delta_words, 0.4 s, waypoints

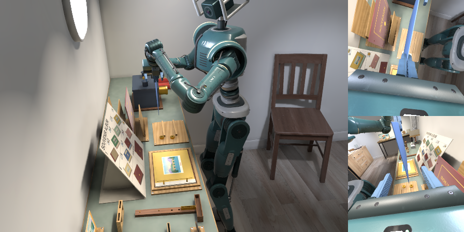R -138 633 1708, 10 17 -98, -99 0 -10, 75. L -112 552 1480, -5 87 50, 100 0 10, 1. Base. Camera 909, -2 45 89, 100 5 0

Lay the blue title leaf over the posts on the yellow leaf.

R left 1 down 1 L right 2 down 2 tipaway 1 close 1 B500500500
